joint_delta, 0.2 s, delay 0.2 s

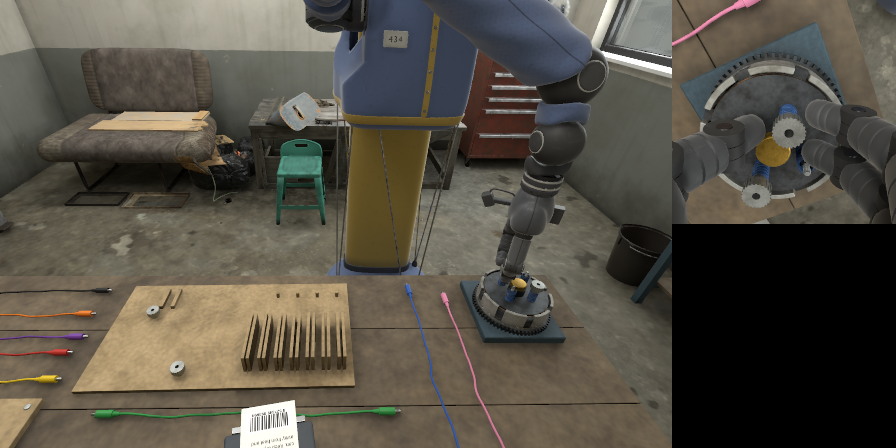R joints 109 1 -123 99 -55 13 32, 691 152 115, 1 0 -100, -90 43 0, 27, tips 0 -25 176, 15 24 178, -15 24 177. Torso joints 733. Base. Camera 1229 -190 579, -82 -1 -57, -2 100 1

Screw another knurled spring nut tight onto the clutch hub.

R546469438510581528068501t500500500i500500500m500500500 T499 B500500500
